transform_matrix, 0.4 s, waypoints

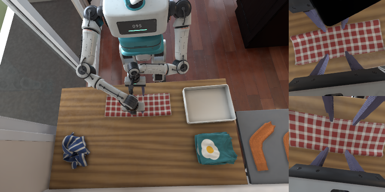R 521 -54 857, -1 0 -100, 4 100 0, 70. L 397 -44 862, 26 -1 -96, -6 -100 0, 70. Base. Camera 744 64 1899, -30 -6 -95, 3 100 -7
right matrix: -0.999 0.043 -0.007 0.521 0.043 0.999 0.002 -0.054 0.008 0.001 -1.000 0.857; gripper: 0.070
left matrix: 0.963 -0.061 0.264 0.397 -0.060 -0.998 -0.013 -0.044 0.264 -0.003 -0.965 0.862; gripper: 0.070
base: 0.000 0.000 0.000

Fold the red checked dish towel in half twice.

right matrix: -0.999 0.035 0.001 0.523 0.035 0.999 -0.001 -0.052 -0.001 -0.001 -1.000 0.857
left matrix: 0.965 -0.035 0.260 0.396 -0.032 -0.999 -0.016 -0.048 0.260 0.007 -0.965 0.862
